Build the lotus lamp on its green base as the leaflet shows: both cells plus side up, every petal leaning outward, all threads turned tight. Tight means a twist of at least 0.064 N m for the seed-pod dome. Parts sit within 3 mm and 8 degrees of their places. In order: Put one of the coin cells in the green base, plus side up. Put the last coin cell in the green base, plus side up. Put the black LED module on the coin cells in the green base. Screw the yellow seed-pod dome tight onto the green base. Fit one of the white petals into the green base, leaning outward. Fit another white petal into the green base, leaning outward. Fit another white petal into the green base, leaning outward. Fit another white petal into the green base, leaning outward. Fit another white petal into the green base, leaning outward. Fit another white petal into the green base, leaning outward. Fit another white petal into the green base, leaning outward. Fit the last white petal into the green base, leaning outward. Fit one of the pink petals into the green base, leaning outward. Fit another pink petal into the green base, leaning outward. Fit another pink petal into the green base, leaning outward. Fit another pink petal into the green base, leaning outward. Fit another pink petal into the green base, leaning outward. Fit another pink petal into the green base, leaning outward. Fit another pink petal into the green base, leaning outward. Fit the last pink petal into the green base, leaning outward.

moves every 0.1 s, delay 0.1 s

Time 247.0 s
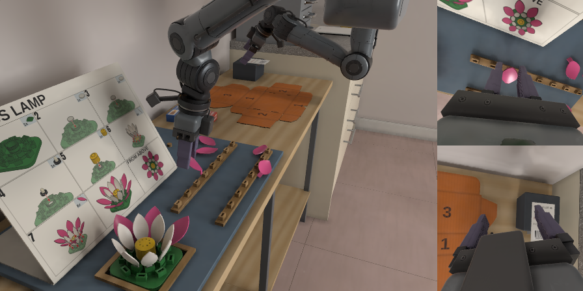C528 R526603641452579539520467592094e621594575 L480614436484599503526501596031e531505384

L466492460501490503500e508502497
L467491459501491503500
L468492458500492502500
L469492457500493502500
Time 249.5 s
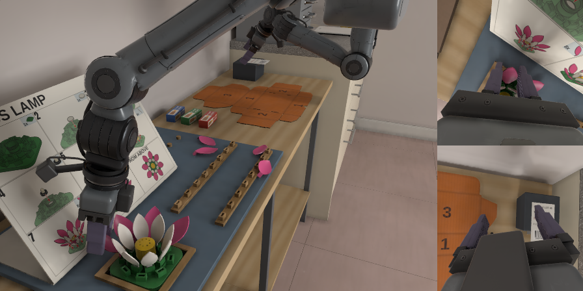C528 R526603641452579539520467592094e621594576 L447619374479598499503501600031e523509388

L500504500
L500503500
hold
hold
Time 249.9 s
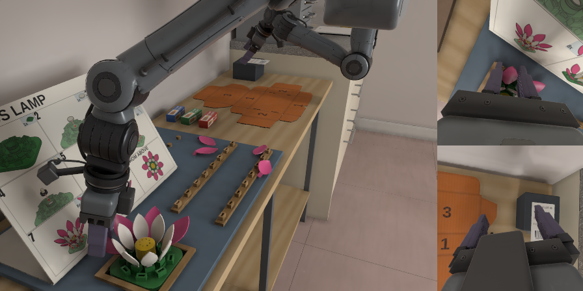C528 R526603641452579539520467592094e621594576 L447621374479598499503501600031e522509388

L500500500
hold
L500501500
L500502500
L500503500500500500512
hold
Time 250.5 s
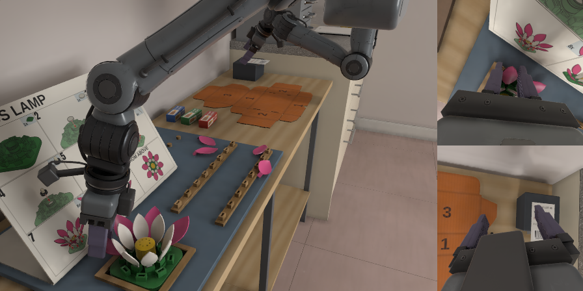C528 R526603641452579539520467592094e621594576 L447621374479598499503501600031e522509388

hold
hold
L500499500
L498492500
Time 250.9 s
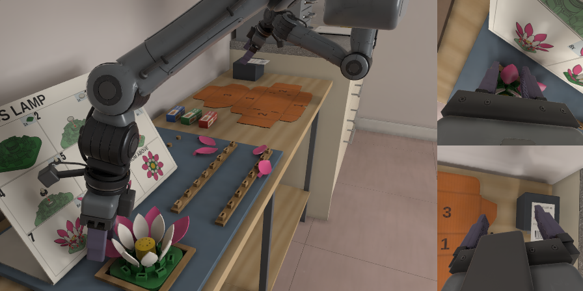C528 R526603641452579539520467592094e621594576 L447622374479598499503501600043e522510388

L496485501
L497481503500501500500e508499496
Re501500501 L502482508500503500503
L510483516501505501500
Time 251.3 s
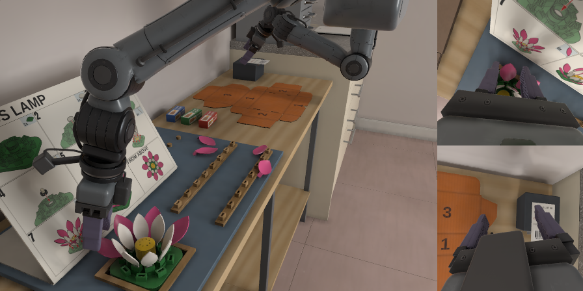C528 R526603641452579539520467592094e621594576 L446616375479598499503501600043e524509387

L517484524501508501500e524490490
L524484532500514501500e530491489
L529483538500519501500
L530485541501523501500
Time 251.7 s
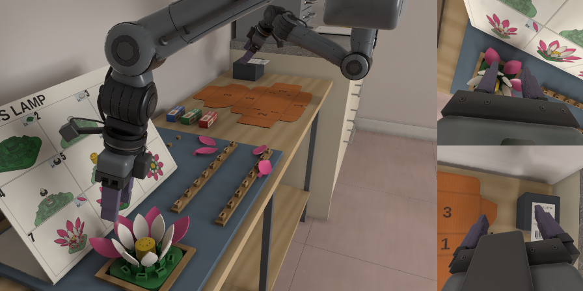C528 R526603641452579539520467592094e621594575 L453609385477597503517501599046e534504383

L528489543501526500500
L526493546501527499500
L524498548500526499500e506498499
L522501549500523499500
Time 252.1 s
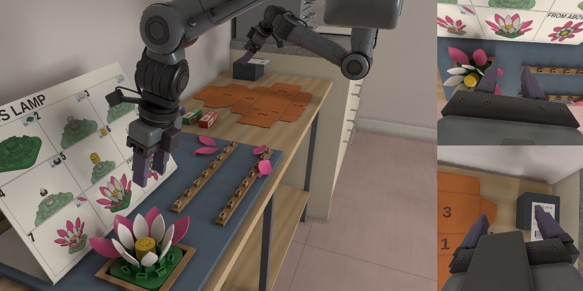C528 R526603641452579539520467592094e621594575 L466603407480597512556501583046e543499381

L520503550500520499500
L518504550500517499500
L515505549499515498500
L515507549498512498500
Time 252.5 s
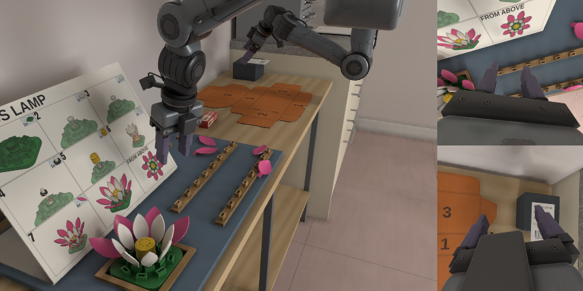C528 R526603641452579539520467592094e621594576 L475605428485598516577501563046e540499382

L514508550498510498500
L514508550498509498500
L513508549498507498500
L512509549498504499500
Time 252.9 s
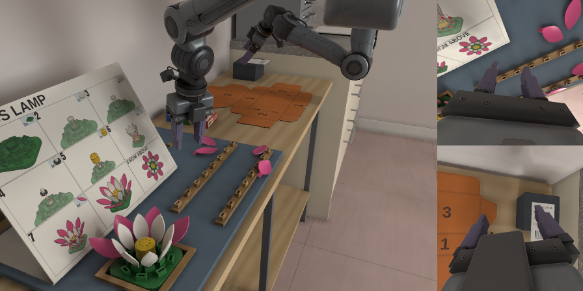C528 R526603641452579539520467592094e621594576 L480608447490598515586501552046e528505385

L512510549498502498500
L511512549497501498500
L510513548496499498500e454526537
L510515547496496498500
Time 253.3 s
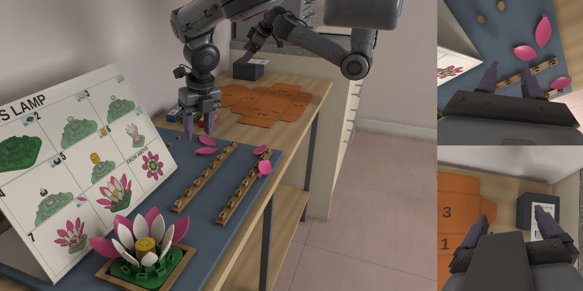C528 R526603641452579539520467592094e621594576 L486613472493599511588500548046e510515396

L509516545496493497500
L509520539495489496500
L506522531495485497500
L504519520496486497500
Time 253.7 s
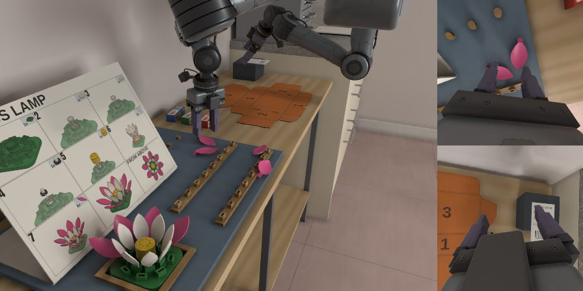C528 R526603641452579539520466592094e621594576 L490620488497600505582500557046e492527416

L503513511497490497500
L501507504499495499500
L500502501500498500500
hold
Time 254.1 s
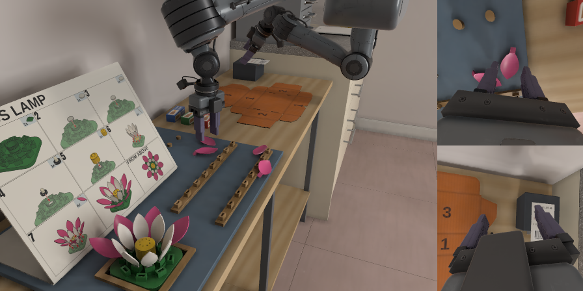C528 R526603641452579539520467592094e621594576 L491626495500600500572500569046e488532426

hold
L500506499
L500511498
L500512499
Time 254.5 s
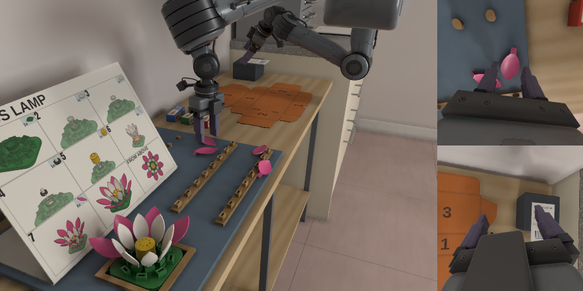C528 R526603641452579539520467592094e621594576 L491628494500600500572500570046e488533426

L500509500500500500483
L500505500
hold
hold
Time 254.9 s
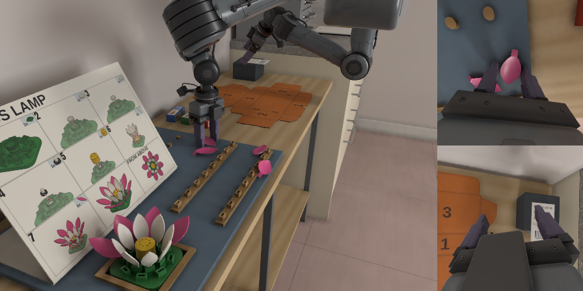C528 R526603641452579539520467592094e621594576 L491631494500600500572500570041e488534426

hold
hold
hold
L500498500
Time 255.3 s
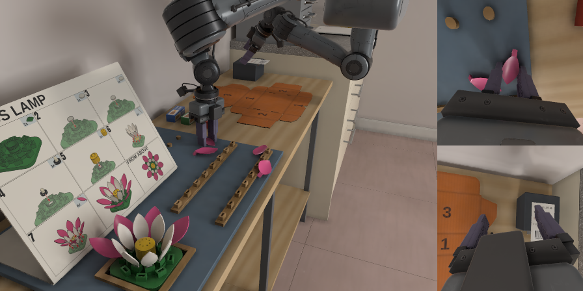C528 R526603641452579539520467592094e621594576 L491631494500600500572500570031e488534426

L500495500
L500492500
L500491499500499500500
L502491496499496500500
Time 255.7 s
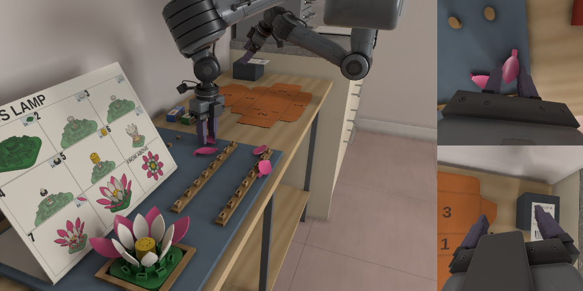C528 R526603641452579539520467592094e621594576 L491629494500600500572500570031e488533426

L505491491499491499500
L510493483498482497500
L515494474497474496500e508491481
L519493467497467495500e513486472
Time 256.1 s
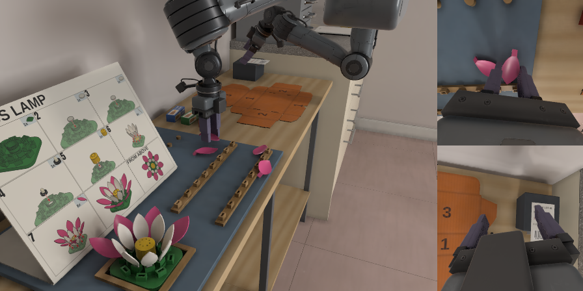C528 R526603641452579539520467592094e621594576 L494625489503600498556500583033e489532423

L520493462498461493500
L517493460498459492500
L512493460499458492500
L505494462501459491500
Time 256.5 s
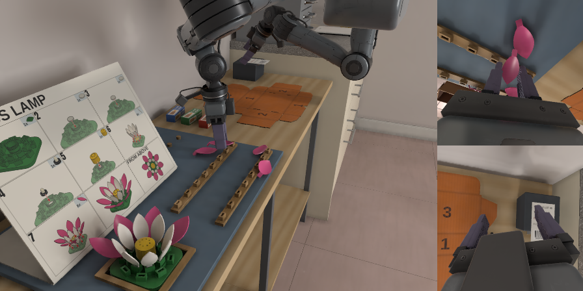C528 R526603641452579539520467592094e621594576 L502621472514599500501500600031e498525408

L499494462502459491500
L493495463504459491500
L488495466506459492500
L483495468507459493500
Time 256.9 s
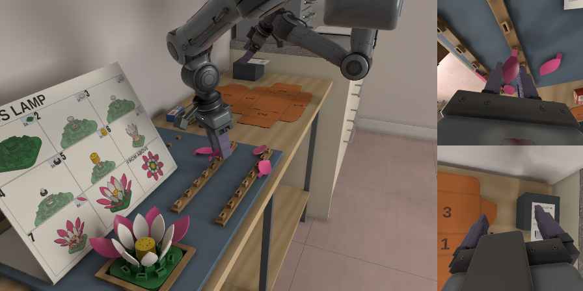C528 R526603641452579539520467592094e621594576 L501619456522596516441500581031e514513392

L480496469508459494500
L476497471509459495500e530485487
L474497474509460496500
L473497476510459498500
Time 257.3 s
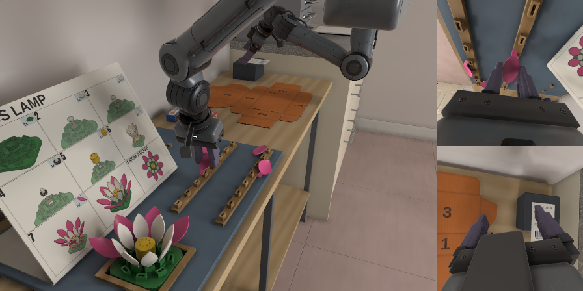C528 R526603641452579539520467592094e621594576 L491617443513591540405500531031e528504385

L474497476510459500500
L474498477510459501500
L475499478510459503500e527500493
L476499478509459504500e529505493
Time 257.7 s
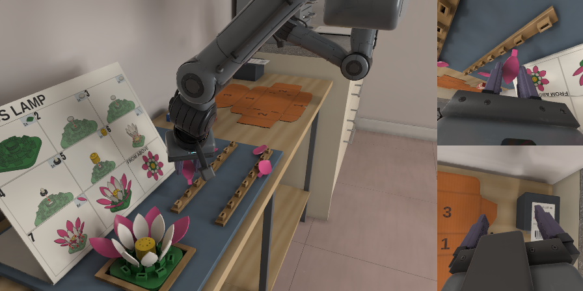C528 R526603641452579539520467592094e621594576 L480616432483583553405500469031e539500382

L478500478508459505500
L481501479506461506500
L485501481504466506500
L490501485503473505500
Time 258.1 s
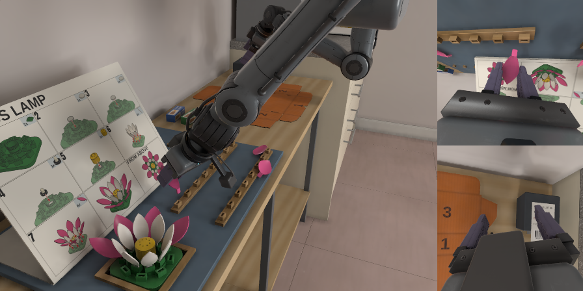C528 R526603641452579539520467592094e621594575 L471616422448575541439500421031e550503380

L494503488502481504500
L499505493501490503500
L502505497e502507500
L502503499
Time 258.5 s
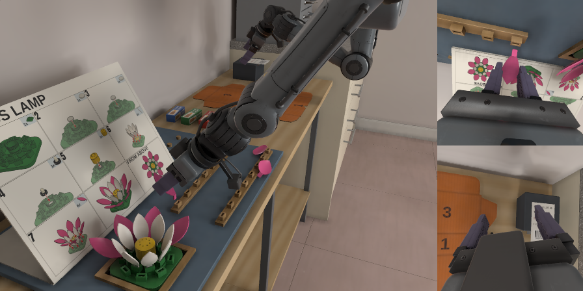C528 R526603641452579539520467592094e621594576 L469618418436571529459500409031e553506379

hold
L500500500
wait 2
L501501500
L502502499
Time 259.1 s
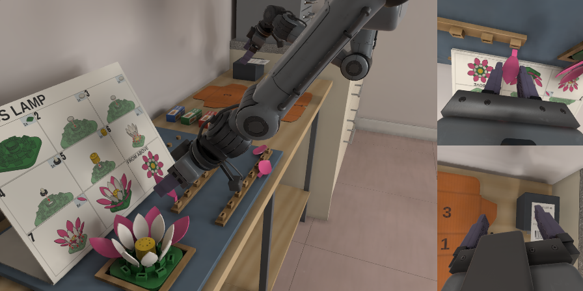C528 R526603641452579539520467592094e621594576 L469618418436571529459500409031e554507379

L502503499
L501503500
L500503500
L500503500
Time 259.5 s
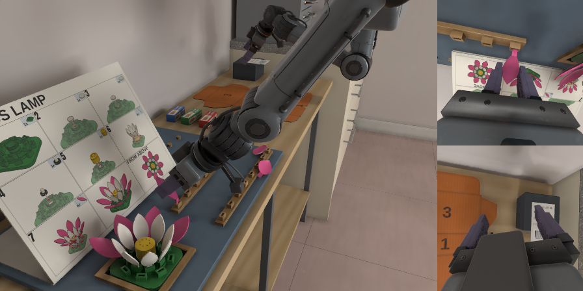C528 R526603641452579539520467592094e621595576 L470619417436571529459500409031e553507379

L500503500
L500503500
hold
hold
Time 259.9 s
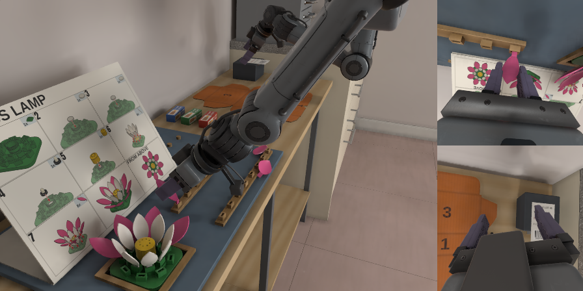C528 R526603641452579539520467592094e621595576 L470621417436571529459500409031e552508379

hold
L500501499
L500502500500499500512
L500502500
hold
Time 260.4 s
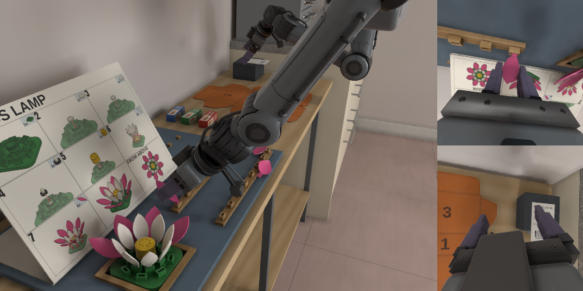C528 R526603641452579539520467592094e621595576 L470621417436571528460500409031e552508379

hold
hold
hold
L500500500500500499500
